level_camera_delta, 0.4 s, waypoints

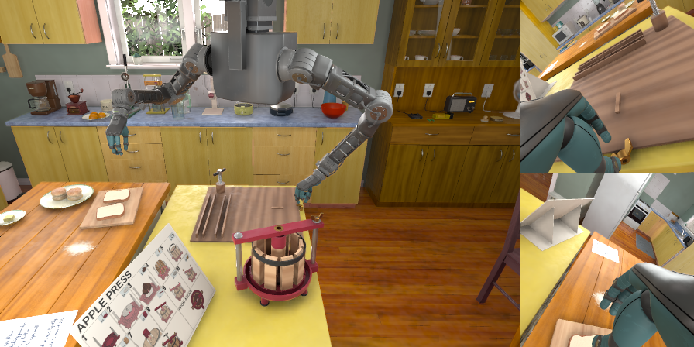R -573 490 1240, 1 100 -1, -15 -1 -99, 36, tips 15 22 124, 24 72 126, 6 72 125, -10 40 66. L 200 785 1323, -9 99 -4, 93 10 37, 12, tips 15 -27 124, 15 -66 125, 6 -43 74, -10 -40 66. Base. Camera 1692, 0 44 90, 100 0 0

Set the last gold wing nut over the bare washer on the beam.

R500500500500500500501t500500500i500500500m500500500r500500500 L498525502501498499499t500500500i500500500m500500500r500501500 B500500500
